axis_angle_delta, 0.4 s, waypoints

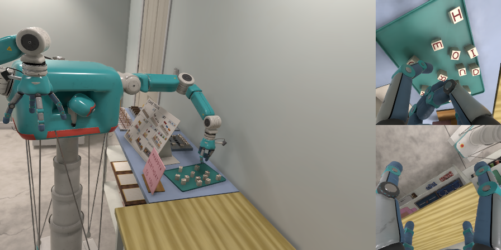R 441 -197 442, 0 0 -100, 0 100 0, 126, tips 0 -73 123, 72 0 123, 0 72 123, -72 0 123. L 314 608 99, 1 -3 -100, 94 35 0, 0, tips 0 -24 79, 20 0 124, 0 5 96, -20 0 123. Base. Camera 1288 -327 759, -73 59 -34, 58 80 15

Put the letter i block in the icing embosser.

right position: 0.1 0.0 0.0; rotation: 0.00 1.00 0.03 0.1
left position: 7.0 -2.0 -2.8; rotation: 0.13 0.03 -0.99 14.0; thumb: 0.0 0.0 0.5; index: 0.0 0.0 0.0; middle: 0.0 0.7 -1.1; ring: 0.0 0.0 0.0
base: 0.0 0.0 0.0
